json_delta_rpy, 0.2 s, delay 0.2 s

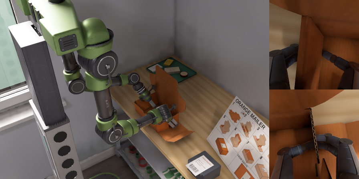R 527 -105 11, 52 -1 -85, 0 -100 2, 0, tips 0 -3 123, 12 10 130, -12 11 131. L 518 117 7, 40 8 -91, 4 -100 -7, 33, tips 0 27 128, 12 -23 131, -12 -23 131. Base. Camera -287 -1188 1296, 37 70 -60, 86 -51 -6

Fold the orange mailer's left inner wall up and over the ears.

{"left": {"position": {"x": -0.6, "y": 0.2, "z": 0.2}, "rotation": {"roll": -0.2, "pitch": 2.1, "yaw": 0.0}, "grip": 0.25}}
